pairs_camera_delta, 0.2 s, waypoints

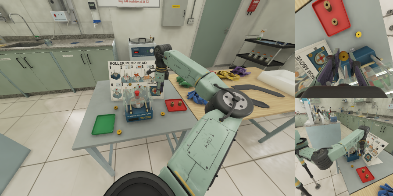R 77 -45 651, 0 76 65, -30 61 -73, 25. Base. Camera 1311, 0 -76 -65

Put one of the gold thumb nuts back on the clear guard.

position x=-13 y=-20 z=-14 rotation rx=+0.0 ry=-22.1 rz=-18.8 grip=-6 | base forward=+0 left=+0 turn_left=+0.0
